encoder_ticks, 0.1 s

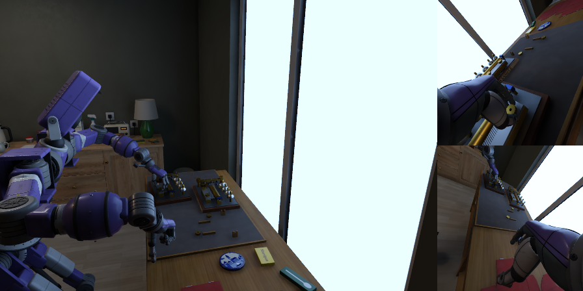R joints 116 82 -88 83 122 -71 -62, 471 -430 206, 0 0 -100, 54 84 0, 47, tips 15 4 124, 15 89 126, 7 43 74, -10 40 66. L joints 116 76 -111 105 78 -30 7, 504 320 84, 3 0 -100, -89 45 -3, 18, tips 15 -30 124, 23 -63 125, 6 -63 125, -10 -42 57. Torso joints 417. Base. Camera 456 -1191 748, 25 93 -27, 97 -26 0
3364,2985,1047,2989,3433,1240,1338,47,15,4,124,15,89,126,7,43,74,-10,40,66,3365,2918,781,3246,2934,1710,2128,18,15,-30,124,23,-63,125,6,-63,125,-10,-42,57,417,0,0,2048

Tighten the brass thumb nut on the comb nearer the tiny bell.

3364,2985,1046,2989,3433,1240,1338,47,15,5,124,15,90,126,7,43,74,-10,40,66,3346,2901,808,3173,3219,1686,1724,3,16,-44,120,23,-58,124,6,-57,123,-10,-42,57,417,0,0,2048
